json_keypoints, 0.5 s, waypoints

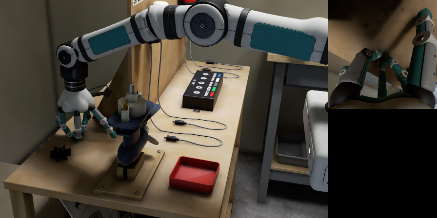R 790 -110 15, 0 0 -100, 18 98 0, 10, tips 0 -13 146, 101 -33 139, 8 10 147, -8 11 147, -100 -32 139. Base. Camera 278 882 606, 22 -88 -42, -97 -25 2
{"arm": {"points": [789.8, -110.0, 135.3, 787.2, -124.5, 15.3, 792.5, -94.8, 15.3], "thumb": [0.0, -12.6, 146.4], "index": [101.1, -33.3, 138.6], "middle": [7.8, 10.3, 146.7], "ring": [-8.5, 10.9, 147.1], "little": [-100.3, -32.4, 138.6]}, "base": [0.0, 0.0, 0.000]}

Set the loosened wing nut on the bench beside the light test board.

{"arm": {"points": [790.0, -110.0, 134.9, 787.1, -125.9, 14.9, 792.9, -93.7, 14.9], "thumb": [0.0, -13.7, 146.4], "index": [101.8, -33.6, 138.1], "middle": [8.2, 11.4, 146.7], "ring": [-9.0, 11.9, 147.0], "little": [-100.8, -32.5, 138.6]}, "base": [0.1, 0.0, 0.000]}
